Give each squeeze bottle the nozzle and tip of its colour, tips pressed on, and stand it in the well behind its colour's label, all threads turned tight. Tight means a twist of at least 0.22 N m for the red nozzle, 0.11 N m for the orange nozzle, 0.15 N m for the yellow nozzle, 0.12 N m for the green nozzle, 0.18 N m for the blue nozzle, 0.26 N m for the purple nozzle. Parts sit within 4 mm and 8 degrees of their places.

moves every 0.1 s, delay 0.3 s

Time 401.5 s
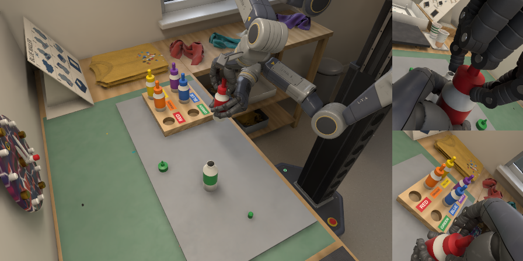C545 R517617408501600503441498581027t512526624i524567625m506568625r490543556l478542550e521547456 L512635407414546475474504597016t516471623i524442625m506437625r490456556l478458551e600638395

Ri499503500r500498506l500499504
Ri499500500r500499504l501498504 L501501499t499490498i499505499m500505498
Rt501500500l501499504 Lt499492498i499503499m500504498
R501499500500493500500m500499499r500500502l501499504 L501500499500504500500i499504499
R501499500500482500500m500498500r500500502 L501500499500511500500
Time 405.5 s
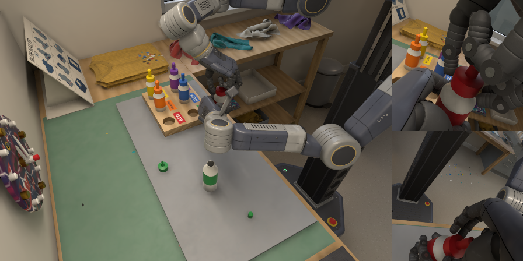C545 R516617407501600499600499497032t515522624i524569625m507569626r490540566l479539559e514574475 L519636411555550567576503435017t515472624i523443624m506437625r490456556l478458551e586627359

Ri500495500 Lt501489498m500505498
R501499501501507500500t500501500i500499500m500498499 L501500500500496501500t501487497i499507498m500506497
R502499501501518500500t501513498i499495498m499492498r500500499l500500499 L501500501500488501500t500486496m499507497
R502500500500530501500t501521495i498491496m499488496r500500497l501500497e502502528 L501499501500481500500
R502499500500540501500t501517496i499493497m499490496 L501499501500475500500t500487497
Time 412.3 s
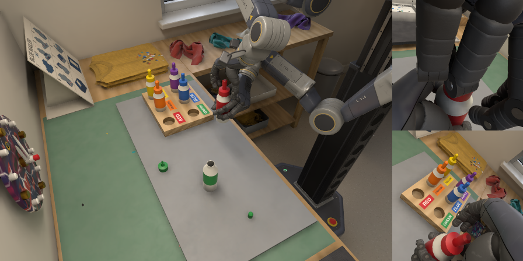C545 R518617407501600500441501581058t515511625i524583625m506584625r490540566l479539559e521547457 L514637405426565480474500597017t516472624i524443625m507437625r489456555l478458551e599636398

hold
hold
L502498499
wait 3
Rt500504500i500495500m500495500
hold
Rt500504500i500495500m500495500
Rt500504500i500495500m500495500
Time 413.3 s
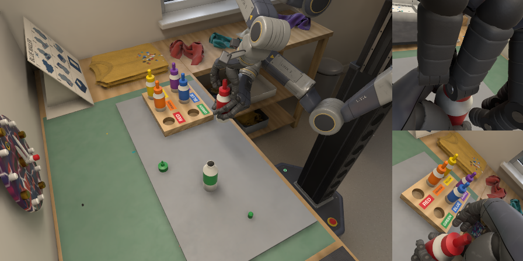C545 R518617407501600500441501581057t515511625i524583625m506583625r490540566l479539559e521547457 L514637405426565480474500597017t516472624i524443625m507437625r489456555l478458551e599636398

Rt500504500m500495500
Rt500504500
Rt500503499i499498499m500498499
Rt500512498i499493499m500494498r500500498l500500499
R502499500500496500500t500503500i500498500m500498500r501500500l500500501 L501500500500503500500
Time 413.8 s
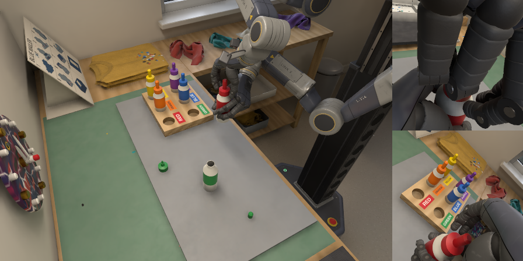C545 R518617407501600500441501581043t515517625i524575625m506575626r490540566l479539559e521547457 L514637405426565480474500597017t516472624i524443625m507437625r489456555l478458551e599636398

R502499500500488500500t500498501i500502501m500502501r500500501l500500501e502494503 L501500500500507500500
R502499500500480501500e499497509 L501499501500512500500t497491498
R502499500500473501500t500497500m500502500 L501499501500517501500
R502500500500472500500e497502518 L501500501500518501500
R501500500500477500500 L501499501500515500500
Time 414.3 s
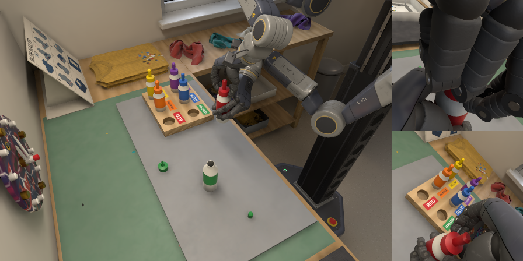C545 R518617407500600500432500573036t515521625i523573625m506573625r490540566l478539560e521546458 L513637406425565486482500598017t516472624i524443625m507437625r489456555l478458551e600638396

R501500500500485500500 L501499500500510500500
R501499500500493500500
Rt499499500
hold
hold
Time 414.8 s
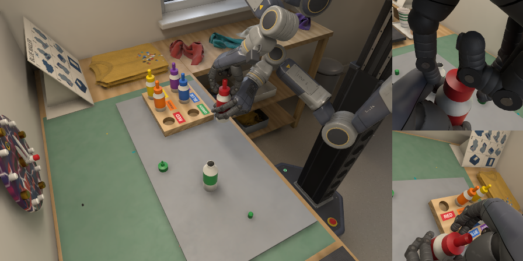C545 R519617407500600500408500540038t516520624i523574626m506574625r490540566l478539560e520546467 L513637407424564506508500600017t515472624i524443625m507437625r489456555l478458551e607643390

R502500499t500505500i500494500m500495500
L501499500501500500500
R501500499i500494500m500495500
Rt500504500i500499499m500495500 L501499500501500501500
Rm500495500
Rt499500500i500498500m500499500
Rt501512497i499491499m500495498r500500498l501500498
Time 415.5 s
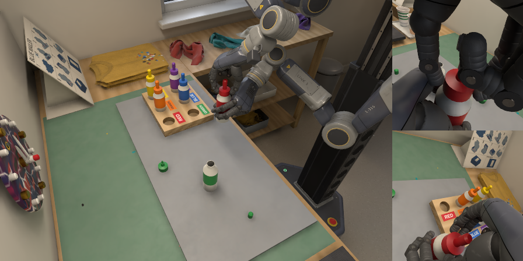C545 R519617407500600500408500540030t516525624i524569626m506569625r490540566l478539560e520546467 L513637407424564506508499600017t515472624i524443625m507437625r489456555l478458551e608643389

R501499500500501501500t502524492i499486496m500489495r500500497 L501499500500499500500
R501499500500508501500t502523493r500500497l501500497 L501499500500495500500
R501499499500517500500t502523493i498487497m499488496r500500497 L501500500500490499500
R501500499500524500500t504524492i498487497r500500497l501500497 L502500499500485499500
R501500500500528500500t508527490i497486496m499485494r500500497e500507482 L502500498500482500500t499490498
R502499500500526500500t512530489i497485495m499483493r500500497l500500498e504497484 L501499498500483500500t500488497i499504498m499506497
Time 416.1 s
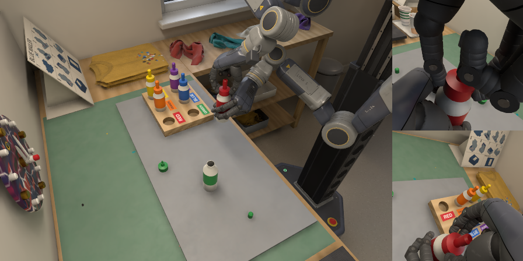C545 R518617407500600500410500544025t514527624i524566625m507567625r490540564l479539558e520546466 L513636407423563504504499600017t515472624i524443625m507437625r489456555l478458551e607642390

R502499500500521500500t514532488i497484495m499482492r500501497l500500498e505493487 L502499499500486500500t501486497
R502499500500512500500l500500498 L502499499500492500500t503486497m499507497
R502499500t515532487r500501498l500501498 Lm499508496
hold
Rt518533487r500501498l500501499
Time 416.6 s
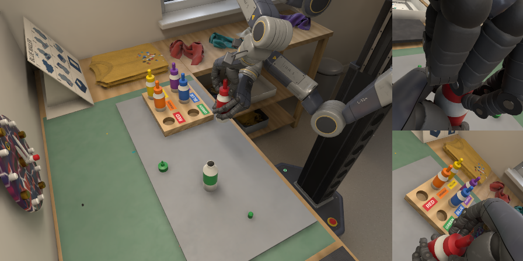C545 R518617407500600500438500579024t508528623i524565625m506568625r490540559l479539554e521547457 L514636406425564483477499597016t512472623i523445624m507436625r489456556l478458551e600637397

Lt502490498i500502500m499506497
Lt501497499i500501500m500502499
Rt519533486i496484494r499501499l500501499 Lt500501500i500499500m500499500
Lt500501500i500499499m500498500
Rt509533486m499485493 Lt500501500i500497500m500496500
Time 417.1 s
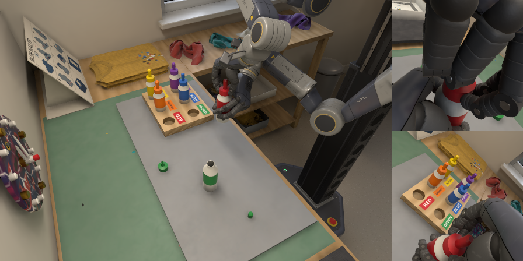C545 R518617407500600500440500580024t508528624i525565625m507568625r490542556l478541552e521547457 L514636406425564482475499597017t513472623i524444624m506436625r489456556l478458551e599637397

Rt499528490m500490496r500501500 Lt500503500i500496500m500495500
Rt495528489i498480493 Lt501513500i501481501m500488500r500502504l500501504
Rt493521493i499484495m501494498 Lt501516500i501472500m500484500r500501503l500501503
Rt492521493 Lt501511500i499478500m500488500r500501505l501502505
Li499492500r501503504l501500503
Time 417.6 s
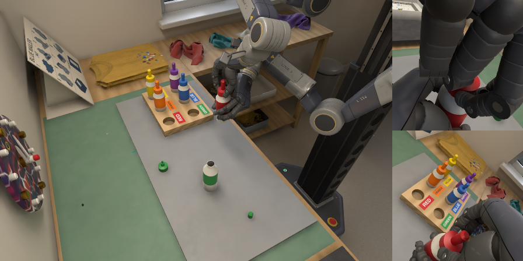C545 R518617407500600500441500581022t527529623i522568626m505563624r490543556l478542551e521547457 L514636405426564481475499597026t513476624i524439624m507431625r489456556l478458551e599636398

Rt495522493 Lt501501501r501503504l500499503
Lr500502503l500500503
R500498499500498500500i499486496m500491496 L504500500r500499503l500500502
R495495498500489500500 L516500504r500500502e511506504
R490491498500479500500e498499514 L529497506r500500502l501501501e522510507
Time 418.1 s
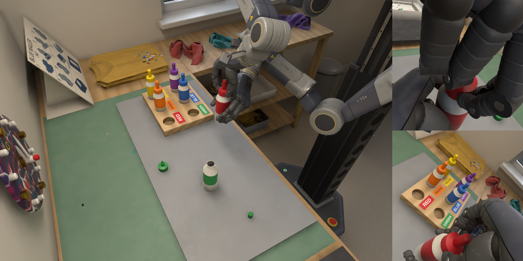C545 R518617407500600500441500581024t518527624i523567626m506565625r490543556l478542551e521547457 L514636406426564481474499597058t515490624i524416625m507417625r490460563l478459557e599636398

R485485499500472500500e495502523 L529484500500504501500r500500501e524510504
R479483502500469500500e494507532 L520474489499509501500e522510498
R469496511500473501500t501524492i497486496m500489496e494512542 L507479471499518502500e525516480
R461511521500478501500t501527490i497484495m500488495e496516548 L497489456500525504500
R458518525501480501500t502530488i497483494m500486494e498521550 L494495449500528505500
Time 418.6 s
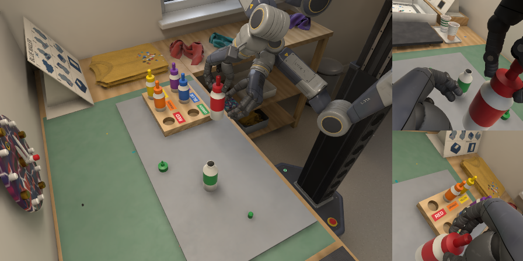C545 R512612406500600500417500556024t517527624i524567625m506566625r490543556l478542551e520546463 L524632406424563485479499598058t515490625i524416625m507417625r490460566l479461559e607640399

R459519526501481501500t502532488i498482494 L494496450500529505500
R464518525500483501500 L495497454501527504500
R467518523500485501500i497482494 L496499458501525504500
R469518522500486501500e508511529 L495502461501523504500
R470517520500486501500e508510524 L494506462502522504500
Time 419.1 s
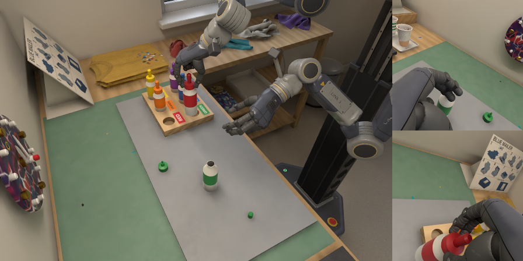C545 R490619418499600501402499518024t517527624i524566625m506566625r490543556l478542551e518555488 L521627383422559523528499596058t515490625i524416625m507417625r490460566l479461559e625649384

R471517519500487501500e508512523 L494509462502521503500
R479520514500490500500 L494517462502521503500
R488521509500494500500 L494528464502521503500
R495514504500497501500 L497530474502516503500
Rt501531487 L500527487501508502500
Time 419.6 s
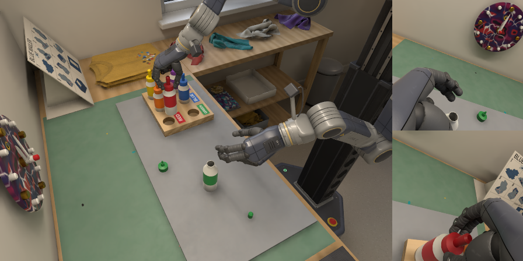C545 R473629430498600501400498492024t517527624i524567625m506566625r490543556l478542551e523562505 L519630363436554555565499576058t515490625i524416625m507417625r490460566l479461559e629649379

L501517497500503501500
L502506500
hold
hold
hold
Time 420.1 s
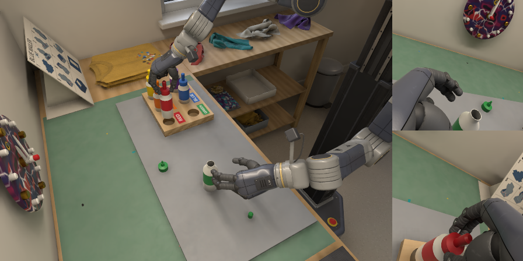C545 R470634431498600501401498488024t516528624i524567625m506566625r490543556l478542551e523566507 L517643354447550568579500561058t515490625i524416625m507417625r490460566l479461559e625649377

hold
L501499501
hold
hold
hold
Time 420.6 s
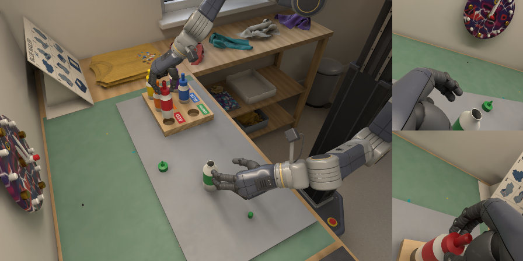C545 R470634431498600501401498488024t516528624i524567625m506566625r490543556l478542551e523566507 L517643354447550568579500561058t515490625i524416625m507417625r490460566l479461559e625649377

R501506500 L496511503
R501513501 L491523507
R501515501499500500500 L487531511
R501513501e499506499 L485536513
R501509500500500500500 L485536514500501501500
R501507500 L486531514
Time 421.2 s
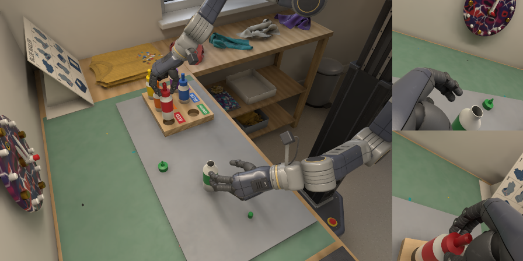C545 R470637431498600501401498488024t516528624i524567625m506566625r490543556l478542551e523568507 L515648356447550568579500561058t515490625i524416625m507417625r490460566l479461559e625649377

R501507500 L489523513
R501508500 L493515511
R502511499 L497507505
R502512499 L500502501
R502507500
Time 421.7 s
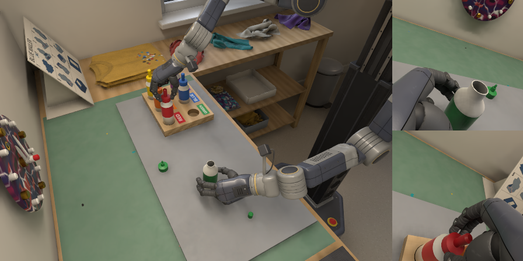C545 R470643431498600501401498488024t516528624i524567625m506566625r490543556l478542551e523571507 L507666364448550569580500560058t515490625i524416625m507417625r490460566l479461559e625649378

hold
hold
hold
Rt500516495i499491497m500492497 L501499500t500496500i500505500m500505500
Rt500499500i500499500m500499500 L501499501
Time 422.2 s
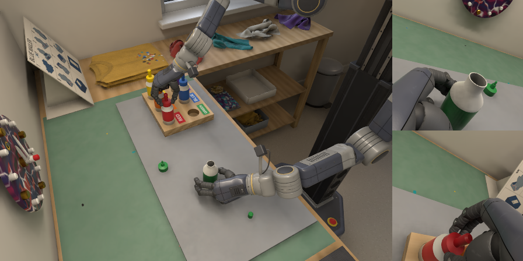C545 R470648431498600500401498488024t516528624i524567625m506566625r490543556l478542551e523574507 L506668365447550569580501560058t515490625i524416625m507417625r490460566l479461559e625649378

Rt500499500i500502500m500501500 L500499501t500496500i500505500m500505500
Rt500498500i500503500m500503500 L500499501t500496500i500505500m500505500
Rt500498500i500504500m500504500 L500499501t500496500i500505500m500505500
Rt500495500i500505500m500506500r500499502l500499501 L500499501t500496500i500505500m500505500
Rm500504500r500497503l501497503 L500499501t500495500i500505500m500505500
Rt499498500i500501500r500499505l501498505 Lt500495500i500505500m500505500
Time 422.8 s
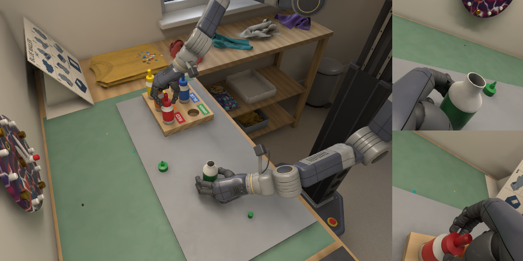C545 R470648431498600501401498488029t516524624i524569625m506568625r490543556l478542551e523574507 L505668366447550569580500560046t515485625i524424625m507424625r490460566l479461559e625649378

Rr500499503 L501499501t500495500i500504500m500505500
Rr500500502l500500502 L501499501t500495500i500504500m500505500
Rr500500502l500500502 L500500501500500499500t500494500i500504500m500505500
Rr500500502 L500500501t500499499i500504500m500501499
Rr500500502 Li500504500m500500499
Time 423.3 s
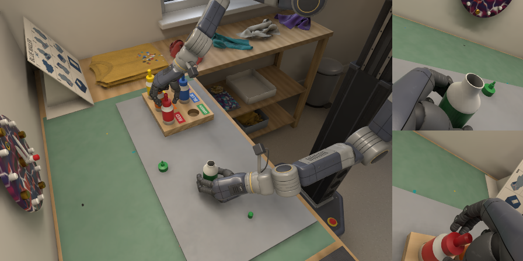C545 R470648431498600501401498488037t515521624i524573626m506573625r490541561l479539556e523574507 L505668366447550569580500560031t515478625i524431625m507432625r490460566l479461559e625649378

Rr500500502l501500502 L501499501i500505500
Rr500500502 Li500505500
R501496500r500500502 Li500505500
R501482500l500500501e500488499 Lt500495500i500501500m500502500
R503469497r500499501e500480498 Lt501488498i499503499m499505499r500499498l500500498
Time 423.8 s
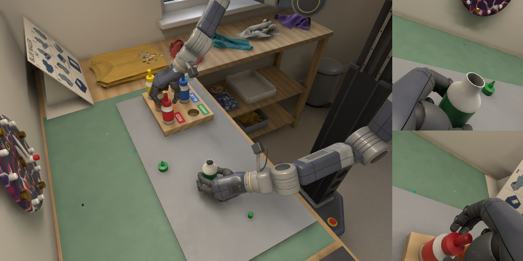C545 R470648431498600501401498488037t515521624i524573626m506573625r490541564l479539558e523574507 L505668367448551569580500560027t516477624i524437625m507432625r490460566l479461559e624649378

R512473484500498500500e497485492 Lt501484497i499504498m499506498r500500497
R522484470500495500500e493493485 Lt501489497l501500497
R529497459500493499500e489500476 L501497499t500489498i499506498m500506498r500500497
R532506454500492499500e486507467 L501493498t500490498r500500497l501499498
R534510452500492500500e486509463 L505485493500502500500m500506498r500500497l500500498e497497498
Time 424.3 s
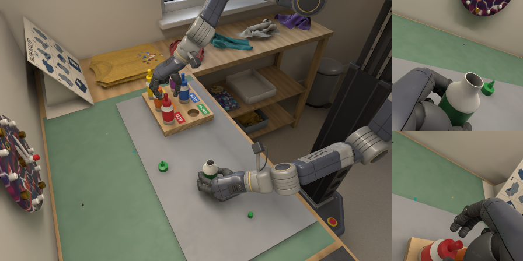C545 R473638427498600500401498486037t515521624i524573626m506573625r490540566l479539559e522568506 L505668367448551569580500560022t516473624i524439625m506434625r490460564l479461557e624648378

R535511452500493500500e488508459 L511477485500505500500
R535511453500493500500e490512459 L518473474501508500500t501489498r500500497l500500498
R533510453500492500500e493512458 L523470465501511501500l500499498e481495487
R533512453500492500500e495511456 L526471462500513501500t501488497i499506499m500506498r500499498l500499498
R534513453500492500500e499513455 L526472461500513500500t501486496i499507498m500507497r499499498
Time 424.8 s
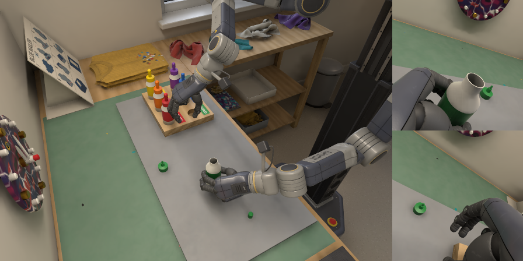C545 R491642401499600500404499472037t515521624i524573626m506573625r490540566l479539559e516570488 L508661362452550571583499556020t515473624i524440625m506435625r490460560l479461554e623649377

R533511454500492500500e502510455 L526471461500513500500l500499499
R534511454500493499500e506511453 L526472462500514500500r500499499l500499499
R534511454499493499500e509511455 L526472461500514500500
R533512454499492500500e513511454 L526472461500513500500
R533513454500492500500e516513456 L526473462500513499500r499498499
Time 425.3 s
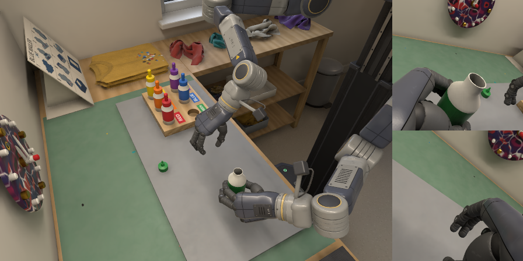C545 R509649375499600501409500458037t515521624i524573626m506573625r490540566l479539559e514576463 L522645341469550581593500536018t515472623i524441625m507436624r490459557l478459552e611645367

R533512455500492500500e519513458 L526472463500513500500
R532513456499492500500e523512459 L525472464500513500500t502489498i499505499m499506499e494468453
R530515458499493500500e525512462 L524474465499513500500t502492499i499504499m499504499e504466451
R522518471499495500500e521513473 L520478471499510500500e513470456
R512519486 L515484480500507500500t502491498e516477466
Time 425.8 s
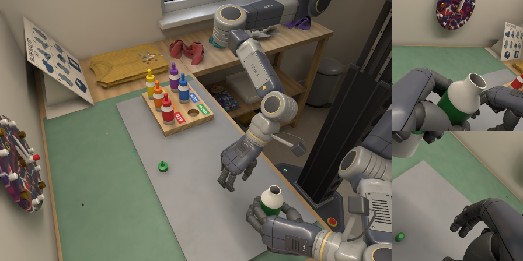C545 R527656349500600501417501445037t515521624i524573626m506573625r490540566l479539559e522583438 L537630320490549586599500512018t515471623i524441625m507436624r490457556l478459551e601632345

R504511497 L508491491e511487481
L502496499500501500500
R499499502 L500499503
hold
R501501501t500503500i500495500m500496500
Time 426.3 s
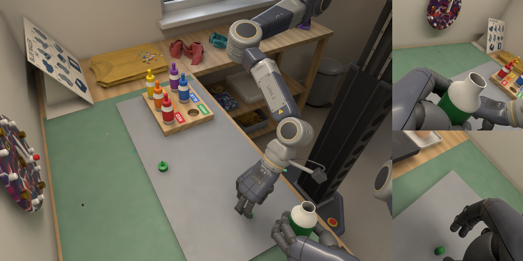C545 R536664338500600500420500440037t515521624i524573626m506573625r490540566l479539559e531589425 L546622307502550587600500497019t516472624i523440625m506436625r490457556l478459551e607619325

R502508502t500504500i500494500m500495500
R501515503500499500500i500494500m500495500
R501518503t500503500m500496500
R500518502t500503500
R501515502t500503500
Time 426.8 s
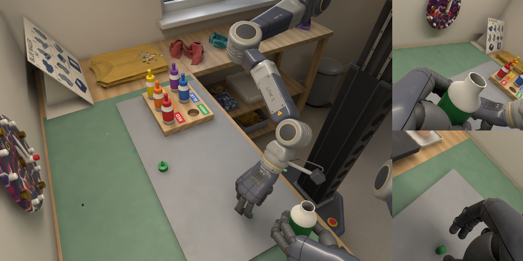C545 R536666338500600500420500439030t515524624i524568626m506569625r490540566l479539559e532590425 L546622307502550587600500497019t516472624i523440625m506436625r490457556l478459551e607619325

R501510501t500501500i499498500m500499500 Lt500491498
R501505501t500505499i499496499m500496499r500501498l500500498
Rt500501500i500499500m500499500r500500501l501500500
Rt500504499i500499499m500498499r500500499l501500500
R500499502t500499501i500502501m500502501r500500501l500500501
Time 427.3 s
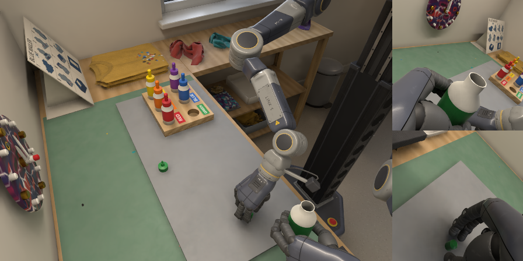C545 R536675338500600500421500439023t515527624i524565626m506566625r490540566l479539559e534595425 L546622307502550587600500497019t515472624i523440625m506436625r490457556l478459551e607619325

hold
hold
R500499502i500501500e500497498
R499499502
hold
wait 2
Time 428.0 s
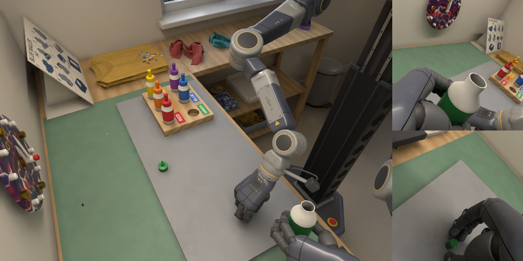C545 R536675338500600500421500439022t515528625i523565626m506565626r490540566l478539559e534595425 L546622307502550587600500497019t515472624i523440625m506436625r490457556l478459551e607619325

Rt500506500i500493500m500494500
hold
Rt500506500i500493500m500494500
Rt500505500i500493500m500494500
Rt500503500m500494500
Rt500500499i500498499m500494500
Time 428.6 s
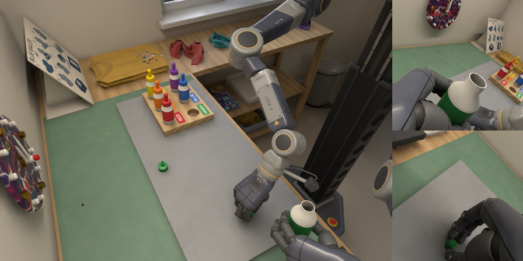C545 R535675338500600500421500439011t515533625i524559626m506560626r490540566l478539559e533594425 L546622307502550587600500497019t515472624i523440625m506436625r490457556l478459551e607619325

Rt500504499i499495498m500499499
Rt501509498i499493498m500498498r500500499l501500499
Rt502514497i499492498m500497498r500500497l501500497
Rt502511497m500497499
R496494505r500500497l501500497
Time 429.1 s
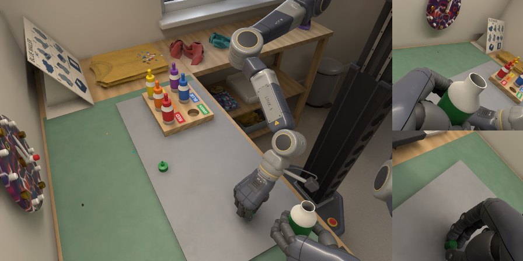C545 R535675338500600500421500439007t514533625i524557626m506554625r490540566l478539559e533594425 L546622307502550587600500497019t515472624i523440625m506436625r490457556l478459551e607619325

R487486510r500500497l501500497
R474482518
R462483526i497491497r500500497l500500498e477488531
R455486531e477488535
R453488533e480490536
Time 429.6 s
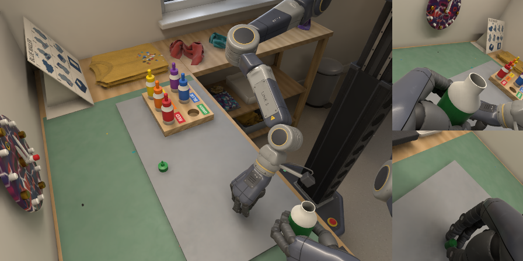C545 R531671341500600500421500439004t514536625i525557627m506553625r490540561l479539555e531593428 L546622307502550587600500497019t515472624i523440625m506436625r490457556l478459551e607619325

R453489533t503509497r500501498l500501499e483490537
R453489532e487492533
R453490532e489492533
R453490532m500499499r499501499l500501499e492494532
R453490532500501500500e494494528
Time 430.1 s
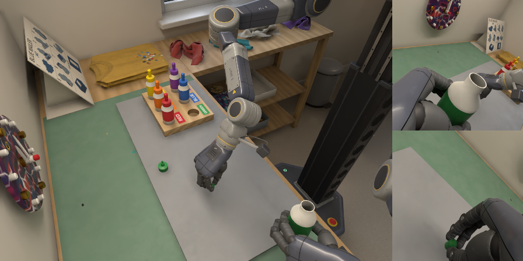C545 R506664358500600500421500439004t514536624i525556627m506553625r491541558l479540553e519587447 L546622308502550587600500497019t515472624i523440625m506436625r490457556l478459551e607619325

R453490532e496495525
R456492531t504509498r500501499l500501499e498498523
R461494527e499500517
R472501519t504510497r500501499e500504508
R486508510e501507502
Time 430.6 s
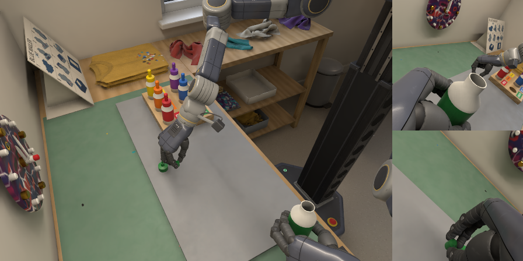C545 R479659375500600500420500440004t514536624i525557627m506553625r490542557l478541552e515583464 L546622308502550587600500497019t515472624i523440625m506436625r490457556l478459551e607619325

R496510504t503511497i497490497e501507497
R501506502500500501500i497490496
Rt503509497
R501499501
hold
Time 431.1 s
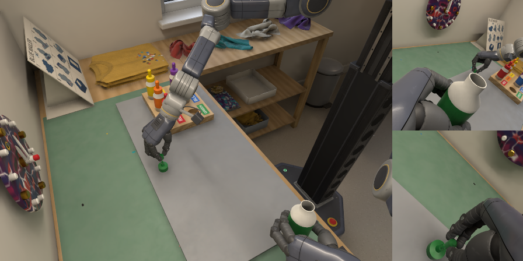C545 R469662382500600500420500440004t515536625i525557627m506553625r490543556l478542551e515584469 L545622308502550587600500497019t515472624i523440625m506436625r490457556l478459551e607619325

Rm500500501
hold
hold
R502499500
hold
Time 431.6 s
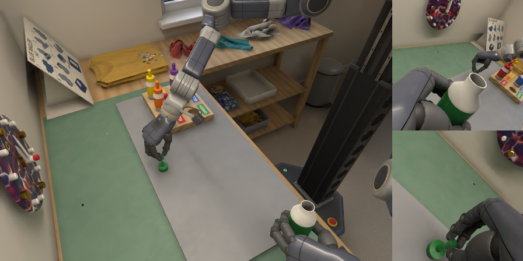C545 R469662382500600500420500440005t515535624i524557626m506553625r490543556l478542551e515585469 L546622308502550587600500497019t515472624i523440625m506436625r490457556l478459551e607619325

hold
hold
R500502502497500503500
R500504503495500505500
R502504503496500503500
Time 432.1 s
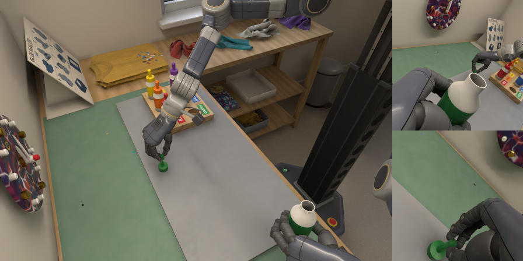C545 R469662381500600500420500440005t515535624i524557626m506553625r490543556l478542551e515585469 L546622308502550587600500497019t515472624i523440625m506436625r490457556l478459551e607619325

R502504502
R501505501
R501505500
R501504500
R501504501
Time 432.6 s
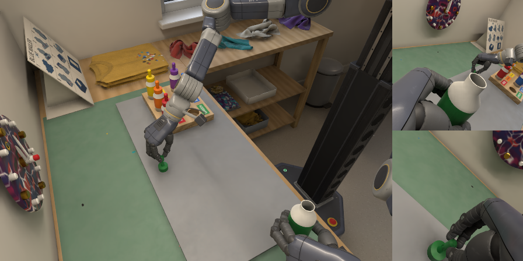C545 R469664382495600495420493440005t515535624i524557626m506553625r490543556l478542551e515587472 L546622308502550587600500497019t515472624i523440625m506436625r490457556l478459551e607619325

R501504502
R501505502t504511497m500499499 Lt502491498m500505498
Rt504512497i498490497
Rt504513496i498489496m500498498
hold
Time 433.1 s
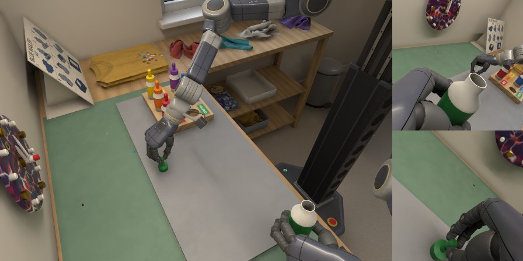C545 R469666382495600495421493440005t515535624i524556626m506553625r490543556l478542551e515588471 L546622308502550587600500497019t515472624i523440625m506436625r490457556l478459551e607619325

Rm500499499
R500502501t504515495i496488495m500498499
R500503501t505522492i495484494m500495498
R501504501t505524491
R501505502i496483493
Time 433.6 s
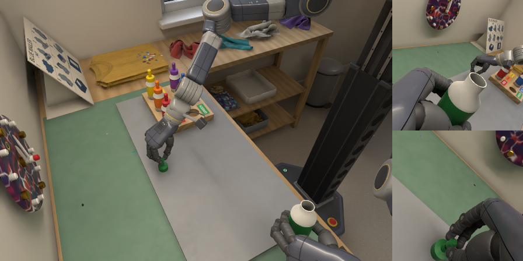C545 R469667382495600495421493440003t515536624i525556626m506552624r490543556l478542551e515589471 L546622308502550587600500497019t515472624i523440625m506436625r490457556l478459551e607619325

R501507502e500501496
R501508501
R501509501
R501509501
R501509501
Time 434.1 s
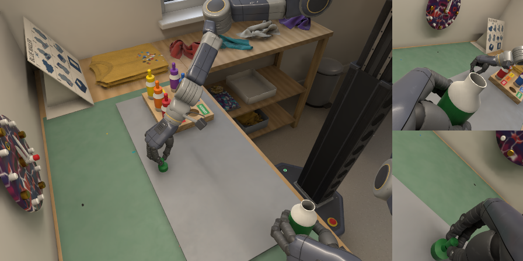C545 R469667382495600495421493440001t514537624i525556626m506551624r490543556l478542551e515589470 L546622308502550587600500497019t515472624i523440625m506436625r490457556l478459551e607619325

R502508501t508523491m500498500
hold
R502503501t510522491i495482492m500500501
R502500501
hold
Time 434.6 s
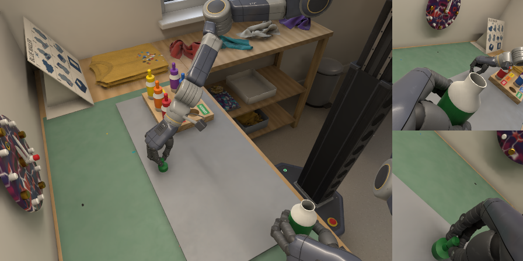C545 R469669382495600494420493440000t512538624i525556626m506549623r490543556l478542551e515589470 L546622308502550587600500497019t515472624i523440625m506436625r490457556l478459551e607619325

hold
hold
Rt505511496i497490496
Rt500499500i500499500
Rt500498500i500501500m500502500
